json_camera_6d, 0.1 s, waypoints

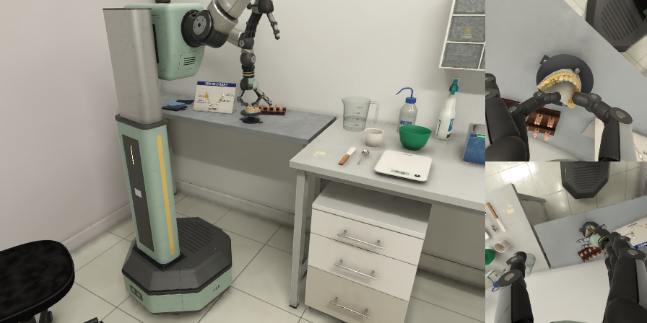R 87 -541 1484, 2 91 41, -75 -26 61, 126, tips 0 -75 145, 23 74 147, 0 74 147, -23 74 147. L 38 -286 1781, 5 91 41, -100 5 2, 15, tips 0 18 131, 23 -102 129, 0 -15 131, -23 -103 129. Base. Camera 1350, -1 -91 -41
{"right": {"position": [0.087, -0.541, 1.484], "rotation": [-0.660, 0.323, -0.679, -0.751, -0.257, 0.608], "gripper": 0.126, "thumb": [0.000, -0.075, 0.145], "index": [0.023, 0.074, 0.147], "middle": [0.000, 0.074, 0.147], "ring": [-0.023, 0.074, 0.147]}, "left": {"position": [0.038, -0.286, 1.781], "rotation": [0.007, 0.413, -0.911, -0.998, 0.053, 0.016], "gripper": 0.015, "thumb": [0.000, 0.018, 0.131], "index": [0.023, -0.102, 0.129], "middle": [0.000, -0.015, 0.131], "ring": [-0.023, -0.103, 0.129]}, "base": [0.000, 0.000, 0.000]}

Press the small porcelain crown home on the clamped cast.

{"right": {"position": [0.086, -0.542, 1.483], "rotation": [-0.660, 0.318, -0.680, -0.751, -0.263, 0.606], "gripper": 0.126, "thumb": [0.000, -0.075, 0.145], "index": [0.023, 0.074, 0.147], "middle": [0.000, 0.074, 0.147], "ring": [-0.023, 0.074, 0.147]}, "left": {"position": [0.038, -0.297, 1.776], "rotation": [0.022, 0.410, -0.912, -0.998, 0.067, 0.006], "gripper": 0.019, "thumb": [0.000, 0.022, 0.134], "index": [0.023, -0.102, 0.130], "middle": [0.000, -0.014, 0.131], "ring": [-0.023, -0.103, 0.129]}, "base": [0.000, 0.000, -0.001]}
